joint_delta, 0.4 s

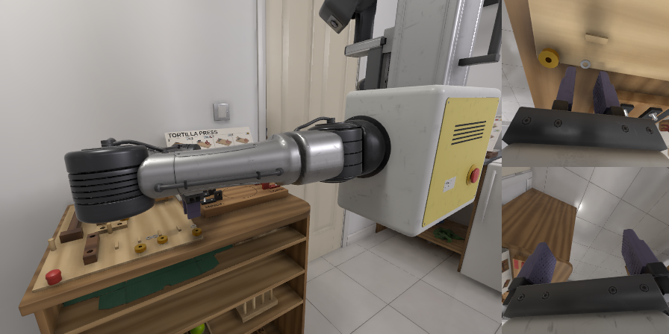R joints 118 75 -94 118 -71 107 -78, 388 -385 268, 0 0 -100, -82 -57 0, 94. L joints 83 83 -90 121 86 -84 -52, 389 427 59, 0 0 -100, 100 1 0, 28. Torso joints 270. Base. Camera -252 589 367, 83 -49 -26, -51 -86 -2

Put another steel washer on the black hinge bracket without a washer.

L474490487491476526504500 B500500500
